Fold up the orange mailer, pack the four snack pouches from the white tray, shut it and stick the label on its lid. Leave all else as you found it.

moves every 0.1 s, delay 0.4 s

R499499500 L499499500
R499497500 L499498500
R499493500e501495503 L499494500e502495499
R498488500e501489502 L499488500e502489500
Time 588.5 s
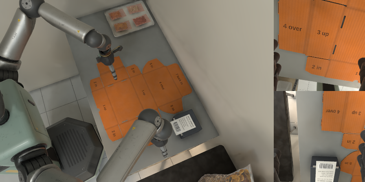C568 R519741289499600499451500587126t500425645i523574647m500574647r477574647e468660235 L459760393499600500549500413126t500576645i523426647m500426647r477426647e390667415

R498482500e502483502 L498482500e502483500
R498477500e501479503 L498478500e502480500
R499474500e500477504 L499474500e501478499
R499473500e500478504 L499473500e501478498
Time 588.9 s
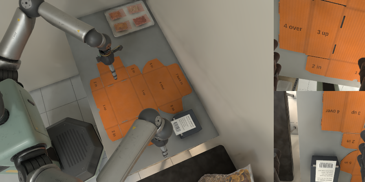C568 R519739289499600499451500587126t500425645i523574647m500574647r477574647e468659235 L460758393499600500549500413126t500576645i523426647m500426647r477426647e390666415

R499475500e501479504 L499475500e501479498
R499478500e501480503 L499478500e502480499
R499478500e501479503 L499479500e502480499
R498480500e502480503 L499480500e502481500
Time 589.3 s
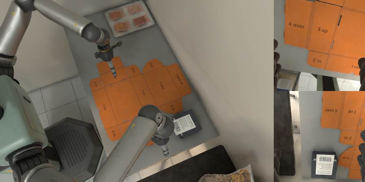C568 R519729289499600499451500587126t500425645i523574647m500574647r477574647e468650235 L459748393499600500549500413126t500576645i523426647m500426647r477426647e390657415

R498479501e502480503 L499479500e502480500
R498478500e502480503 L499478500e502480499
R499477500e501480503 L499478500e502480499
R499480500e502481503 L498480500e502481500
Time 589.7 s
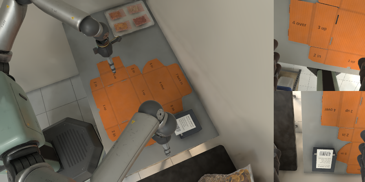C568 R519719289499600499451500587126t500425645i523574647m500574647r477574647e468641235 L459739393499600500549500413126t500576645i523426647m500426647r477426647e390648415

R499478500e501479503 L498478500e502480500
R498479500e501479503 L499479500e502480499
R498479500e501480503 L499480500e502481499
R498478500e501480503 L499479500e502480499
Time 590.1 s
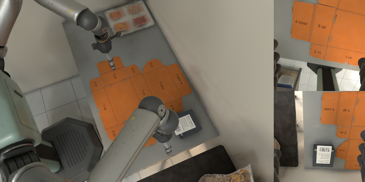C568 R519710289499600499451500587126t500425645i523574647m500574647r477574647e468632235 L459730393499600500549500413126t500576645i523426647m500426647r477426647e390639415

R499478500e502480503 L498478500e502480499
R499480500e502481503 L498480500e502481500
R498483500e503482502 L499483500e503483500
R498487500e503485502 L499487500e504486500
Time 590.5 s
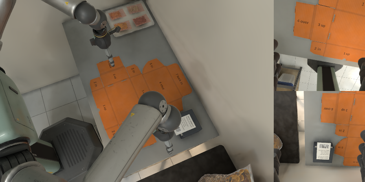C568 R519702289499600499451500587126t500425645i523574647m500574647r477574647e468622235 L459721393499600500549500413126t500576645i523426647m500426647r477426647e390630415

R499493500e502492503 L498494500e503493500
hold
L499499500
L499498500
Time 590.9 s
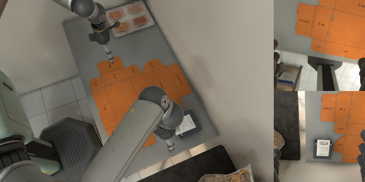C568 R519694289499600499451500587126t500425645i523574647m500574647r477574647e468614235 L460713393499600500549500413126t500576645i523426647m500426647r477426647e390621415

hold
hold
B496503497
R498499500 B484509489
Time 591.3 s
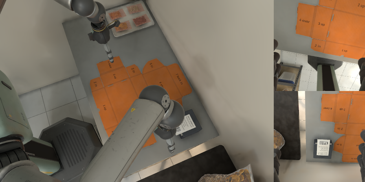C568 R519693289499600499451500587126t500425645i523574647m500574647r477574647e468612235 L460712393499600500549500413126t500576645i523426647m500426647r477426647e390619415

B470517478
B461523471
B457526469
B460524472
B471517479
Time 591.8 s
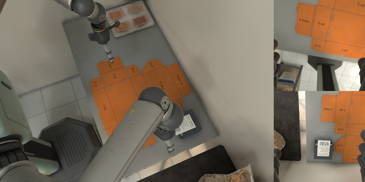C568 R517694287499600499452500588126t500425645i523574647m500574647r477574647e464611233 L459713392499600500547501412126t500576645i523426647m500426647r477426647e389619415

B486508489
hold
hold
hold
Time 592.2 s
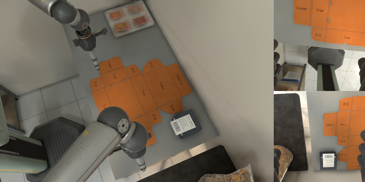C568 R492692274500600500460500592126t500425645i523574647m500574647r477574647e438611225 L443711383500600500540500408126t500576645i523426647m500426647r477426647e378619413

hold
hold
hold
hold
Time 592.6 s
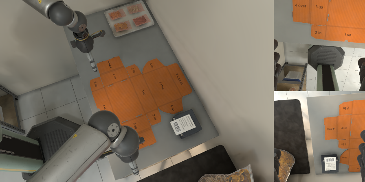C568 R490693272499600499462500592126t500425645i523574647m500574647r477574647e433612224 L444712382499600500538500407126t500576645i523426647m500426647r477426647e377619412

hold
hold
hold
hold
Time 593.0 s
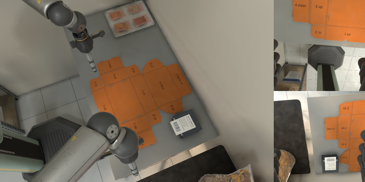C568 R489692271499600499462500592126t500425645i523574647m500574647r477574647e433611223 L442711382500600500538500407126t500576645i523426647m500426647r477426647e377619412

R496500502
R497503505501499501500
R498507508501497501500
R497510511502497502500
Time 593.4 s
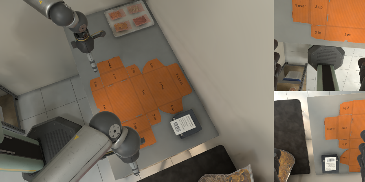C568 R490693272499600499462500592126t500425645i523574647m500574647r477574647e433612224 L443712382499600500538500407126t500576645i523426647m500426647r477426647e377619412

R496512514503496502500e511512504
R494513517503495502500e512515503
R493515519504495503500e513515504
R492517521505495504500e513516505
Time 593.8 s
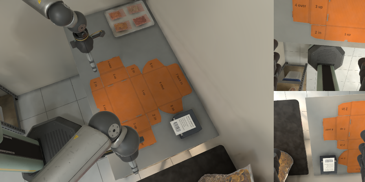C568 R489694273498600500460499592126t500425645i523574647m500574647r477574647e434612224 L443712382499600500538500407126t500576645i523426647m500426647r477426647e377619412

R491520523505494504500e514519505
R489522525506494504500e515522505
R487522527507494504500e515524504
R486522528508494505500e514526502
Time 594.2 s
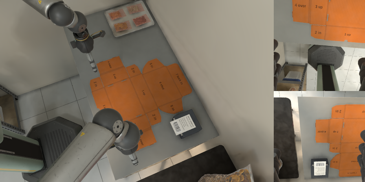C568 R487701281494600504454493589126t500425645i523574647m500574647r477574647e438618225 L443712382499600500538500407126t500576645i523426647m500426647r477426647e377619412

R485523529509494505500e515530503
R484523530510494506500e514531503
R483522529510495506500e512532502
R482520528511496506500e511534501
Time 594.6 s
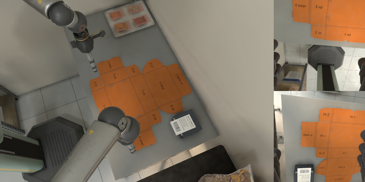C568 R483710291487598512447483583126t500425645i523574647m500574647r477574647e444626226 L443712382499600500538500407126t500576645i523426647m500426647r477426647e377619412

R482519528512496506500e509535499
R482518527512497506500e508537498
R482517525512498506500e506538497
R484515523513500505500e502538494
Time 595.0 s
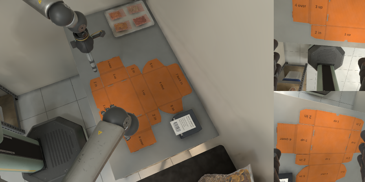C568 R476720304477594524443467575126t500425645i523574647m500574647r477574647e449639227 L443712382499600500538500407126t500576645i523426647m500426647r477426647e377619412

R486513521513501505500e501538493
R488511519513501506500e500539496
R490510516513503506500e496540493
R492510513512504505500e493538491
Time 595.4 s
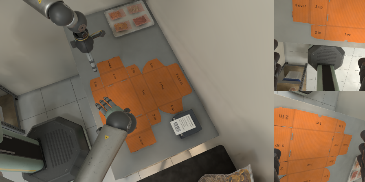C568 R468728316467586538443450565126t500425645i523574647m500574647r477574647e452655225 L443712382499600500538500407126t500576645i523426647m500426647r477426647e377619412

R495508510512505504500e491536490
R498508507512506504500e489535489
R500508503511507504500e487533488
R502508499510508504500e486532488
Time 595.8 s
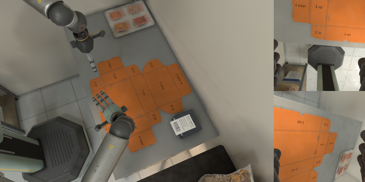C568 R463733325461575554450434556126t500425645i523574647m500574647r477574647e452671222 L443712382499600500538500407126t500576645i523426647m500426647r477426647e377619412

R505507496509509503500e484529487
R507509494508510502500e483527487
R509509491507510502500e482524487
R509509487506510502500e482522487
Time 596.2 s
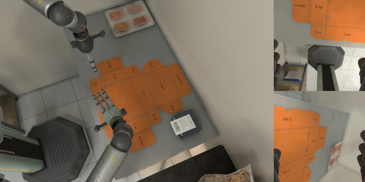C568 R462737329462562569459422547126t500425645i523574647m500574647r477574647e447686216 L443712382499600500538500407126t500576645i523426647m500426647r477426647e377619412

R510509485505510501500e480520486
R511509483505510500500e481517487
R511509481504510500500e481515487
R511510479503510501500e482513488
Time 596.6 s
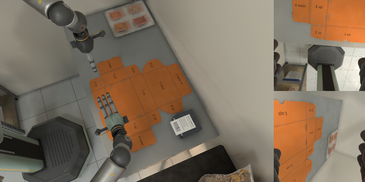C568 R466740326470551581469415542126t500425645i523574647m500574647r477574647e439698210 L443712382499600500538500407126t500576645i523426647m500426647r477426647e377619412

R510509479502509500500e483511489
R510509478501509500500e483509489
R509508479501508500500e484507490
R508507480501508499500e486505490
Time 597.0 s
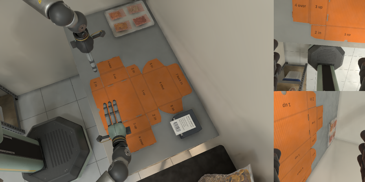C568 R471744319482545587476412541126t500425645i523574647m500574647r477574647e430705203 L443712382499600500538500407126t500576645i523426647m500426647r477426647e377619412

R507507480500507499500e486504491
R506506481499506499500e488504493
R505506483499506499500e490503494
R504505485500505499500e491502494
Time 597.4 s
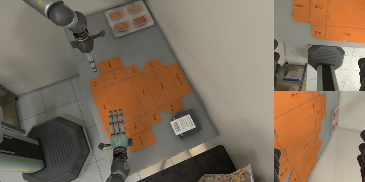C568 R477748310493543590482411541126t500425645i523574647m500574647r477574647e423709197 L443712382499600500538500407126t500576645i523426647m500426647r477426647e377619412

R503503487500504500500e493501495
R503502489499503500500e495502497
R502502492499503499500
R501501494
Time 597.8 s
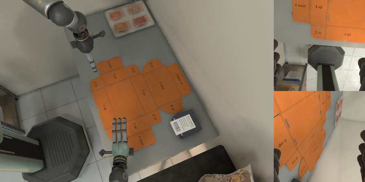C568 R480752302503543590485411543126t500425645i523574647m500574647r477574647e417710193 L443712382499600500538500407126t500576645i523426647m500426647r477426647e377619412

R499500496500501500500
hold
hold
hold
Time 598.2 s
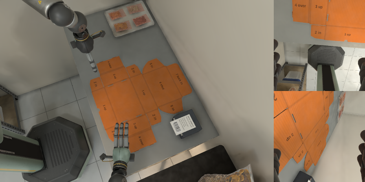C568 R483753297508544590487411544126t500425645i523574647m500574647r477574647e414710191 L443712382499600500538500407126t500576645i523426647m500426647r477426647e377619412

hold
hold
R498498501
R497498501
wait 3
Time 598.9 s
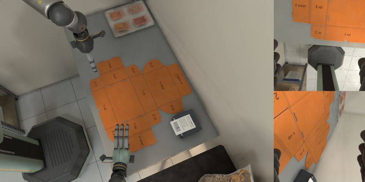C568 R483753296508544590487411544126t500425645i523574647m500574647r477574647e413710190 L443712382499600500538500407126t500576645i523426647m500426647r477426647e377619412

Rt500497499i500503499m500503499r500503499
Rt500489493i500511494m500511494r500511494
Rt500480486i500521488m500521488r500521488
Rt500476482i500525484m500525484r500525484
Rt500480484i500520486m500520486r500520486
hold
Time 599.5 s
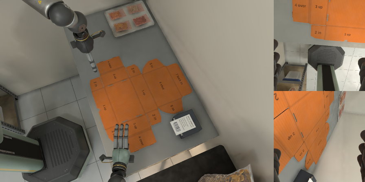C568 R482753296508544590487411544126t500424645i523574647m500574647r477574647e413710190 L443712382499600500538500407126t500576645i523426647m500426647r477426647e377619412

hold
hold
hold
hold
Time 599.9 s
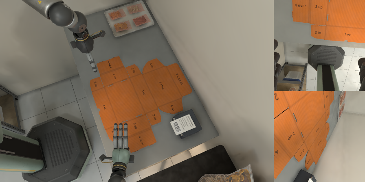C568 R482753296508544590487411544126t500404631i523598633m500598633r477598633e413710190 L443712382499600500538500407126t500576645i523426647m500426647r477426647e377619412

L499501499499499499500
L501504496499498499500
L502507493498497499500
L504509489497496498500
L506511487496495497500
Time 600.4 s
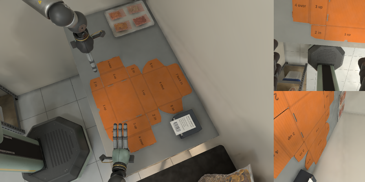C568 R482753296508544590487411544126t500398625i523602629m500602629r477602629e413710190 L443712382499600500538500407126t500576645i523426647m500426647r477426647e377619412

L507513484496493497500e509517504
L507515481495492497500e510520505
L508516478493490497500e510522505
L509517475491488497500e510524505
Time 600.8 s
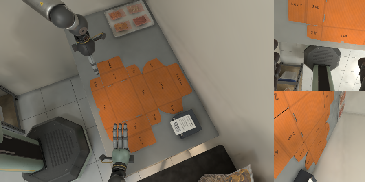C568 R482753296508544590487411544126t500398625i523602629m500602629r477602629e413710190 L445715378501600497542497409126t500576645i523426647m500426647r477426647e378621413

L510518472490486496500e509528507
L511517470489485496500e509531507
L511517469487483497500e508532506
L512516467485480498500e507535506
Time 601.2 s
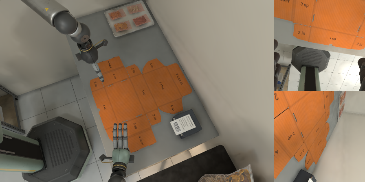C568 R482753296508544590487411544126t500398625i523602629m500602629r477602629e413710190 L449721370506599490552488415126t500576645i523426647m500426647r477426647e382629415

L512514466484478498500e505538507
L513511466483476499500e504540506
L513510467481473500500e502541505
L514508471479471502500e500544506
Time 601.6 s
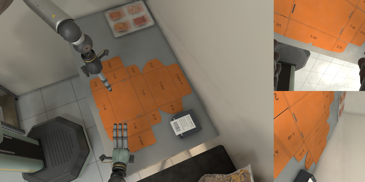C568 R482753296508544590487411544126t500398625i523602629m500602629r477602629e413710190 L454729357514596477569473433126t500576645i523426647m500426647r477426647e385641418

L515506474477469503500e498546504
L517503479476468504500e495544503
L517502484474466506500e492546502
L518500490473463508500e489546501
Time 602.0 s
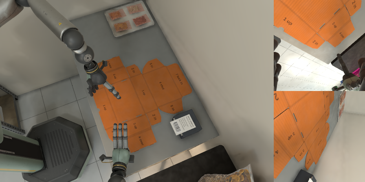C568 R482753296508544590487411544126t500398625i523602629m500602629r477602629e413710190 L461734341527588461587460470126t500576645i523426647m500426647r477426647e387658420

L519500497471461510500e487548498
L520500503469459512500e485548496
L520500508467458513500e485545493
L520500511467458513500e486541491
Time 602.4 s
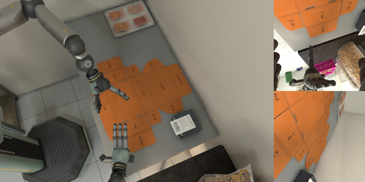C568 R482753296508544590487411544126t500398625i523602629m500602629r477602629e413710190 L469736331544574449590466528126t500576645i523426647m500426647r477426647e385677422

L519500514467460513500e488537488
L517499516466461513500e489534485
L515500517466462513500e490532484
L513502518465462513500
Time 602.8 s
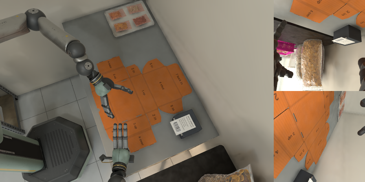C568 R482753296508544590487411544126t500398625i523602629m500602629r477602629e413710190 L479736332563560451557507582126t500576645i523426647m500426647r477426647e379697420

L511504519465463512500
L509506520466464512500
L506509521467465511500e493523480
L503512522466465511500e492521480
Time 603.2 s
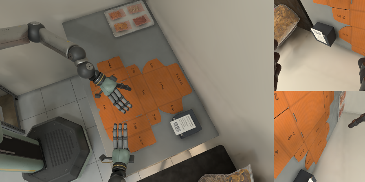C568 R482753296508544590487411544126t500398625i523602629m500602629r477602629e413710190 L488736339577553465498557582126t500576645i523426647m500426647r477426647e374712414

L499514522468466510500e492520480
L497516521470467509500e492518480
L494519521471467509500e492517480
L492520521472468509500e493515481
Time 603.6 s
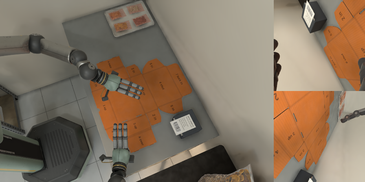C568 R482753296508544590487411544126t500398625i523602629m500602629r477602629e413710190 L492739348582554481452583529126t500576645i523426647m500426647r477426647e371723406

L490521519474470509500e493514482
R499498501 L488522518476471508500e493513483
L487522516479472507500e492511485
L486522514481474507500e493509485
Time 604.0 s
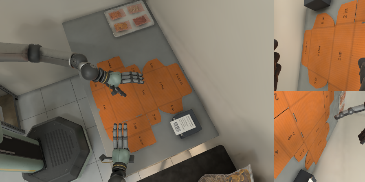C568 R482753296508544590487411544126t500398625i523602629m500602629r477602629e413710190 L492747358579561495442573463126t500576645i523426647m500426647r477426647e367732397

L485522513483476507500e493508486
L485520512485478506500e494507488
L486517510487481505500e495506490
L487516508489484505500e496505491
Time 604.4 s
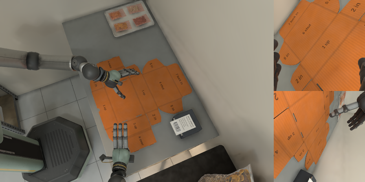C568 R482753296508544590487411544126t500398625i523602629m500602629r477602629e413710190 L487757365571570504461544419126t500576645i523426647m500426647r477426647e363738390

L488514506491486505500e497504492
L489511505493488504500
L492507503495491502500
L494505503497494501500
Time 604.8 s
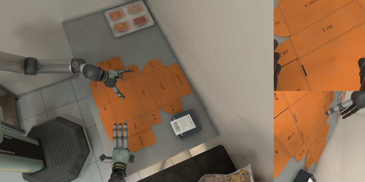C568 R482753296508544590487411544126t500398625i523602629m500602629r477602629e413710190 L481766370562578508488520403126t500576645i523426647m500426647r477426647e359741384

L496502502499497501500
hold
hold
hold
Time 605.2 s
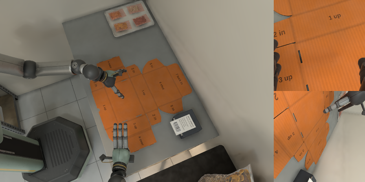C568 R482753296508544590487411544126t500398625i523602629m500602629r477602629e413710190 L477772372556582510505508400126t500576645i523426647m500426647r477426647e358743381

hold
hold
L498498501
hold
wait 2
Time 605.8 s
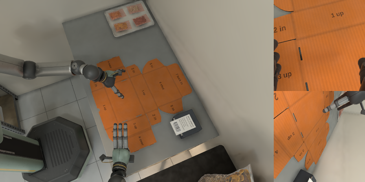C568 R482753296508544590487411544126t500398625i523602629m500602629r477602629e413710190 L476773373555583511508507401126t500576645i523426647m500426647r477426647e357743380

Lt500503499i500497499m500497499r500497499
Lt500511494i500489495m500489495r500489495
Lt500520487i500479488m500479488r500479488
Lt500523483i500479487m500479487r500479487
Lt500520483i500482487m500482487r500482487
Lt500513488i500488490m500488490r500488490
Lt500507493i500493494m500493494r500493494
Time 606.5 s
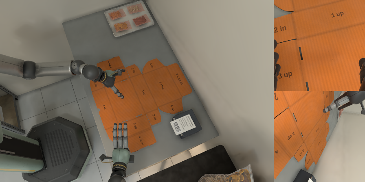C568 R482753296508544590487411544126t500398625i523602629m500602629r477602629e413710190 L476772373555583511508507401126t500578644i523423646m500423646r477423646e357743380

Lt500503497
Rt500501501i500499501m500499501r500499501
Rt500505504i500495503m500495503r500495503 L498512500
Rt500508507i500491505m500491505r500491505 L498529499499500500500
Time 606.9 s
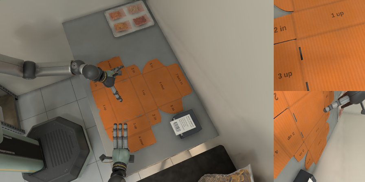C568 R482753296508544590487411544126t500398625i523602629m500602629r477602629e413710190 L476772373555583511508507401126t500599628i523401631m500401631r477401631e357743380

Rt500511509i500489507m500489507r500489507 L499533498e497498511
Rt500511509i500489507m500489507r500489507 L499526499
Rt500511509i500489508m500489508r500489508 L499517500
Rt500511508i500489507m500489507r500489507 L498514500
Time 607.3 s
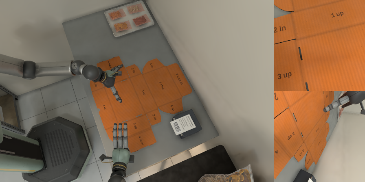C568 R482753296508544590487411544126t500398626i523601629m500601629r477601629e413710190 L476774373555583511508507401126t500602625i523398629m500398629r477398629e357743381

Rt500511507i500489507m500489507r500489507 L498512500
Rt500512508i500489507m500489507r500489507 L498512501
Rt500511506i500489505m500489505r500489505 L498509500
Rt500511504i500488503m500488503r500488503
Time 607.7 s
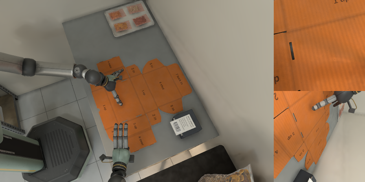C568 R482753296508544590487411544126t500409635i523588638m500588638r477588638e413710190 L476786372555583510508507401126t500602625i523398629m500398629r477398629e355743384

Rt500511502i500488501m500488501r500488501
Ri500489500m500489500r500489500 L498508500r500502501
Rt500503500i500490500m500490500r500490500 Lt500499501
Rt500502500i500490500m500490500r500490500 Lr500502502
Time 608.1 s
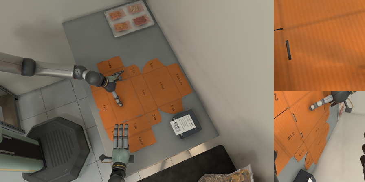C568 R482753296508544590487411544126t500421643i523576645m500576645r477576645e413710190 L476789372555583509508506400126t500603624i523398629m500398629r477397628e355743384

Rt500505500i500489500m500489500r500489500
Rt500509500i500488500m500488500r500488500 Lt500498501
R500500500t500511499i500488500m500488500r500488500 Lr500503502
Rt500511499i500488500m500488500r500488500 Lr500504503
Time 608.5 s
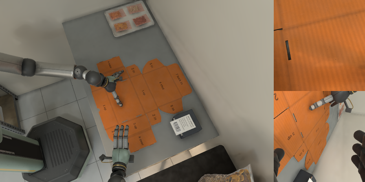C568 R482753296508544590487411544113t500431645i523562647m500562647r477562647e413710190 L476789372555583509508506400126t500603624i523398629m500398629r477397628e355743384

Rt500510499i500488500m500488500r500488500 Lt500499501
Rt500510500i500488500m500488500r500488500 Lr500504503
Rt500511500i500489500m500489500r500489500
Rt500512500i500495500m500495500r500495500 Lr500505503
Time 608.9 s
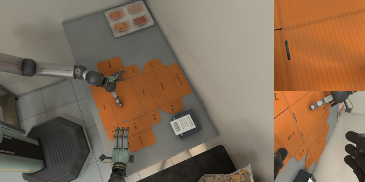C568 R482753296508544590487411544093t500438646i523549647m500549647r477549647e413710190 L476789372555583508508505400126t500603625i523398629m500398629r477396627e355743384

Rt500512500i500496500m500496500r500496500
Rt500511500
Rt500511500i500498500m500498500r500498500 Lt500498502r500504503
Rt500502500i500498500m500498500r500498500
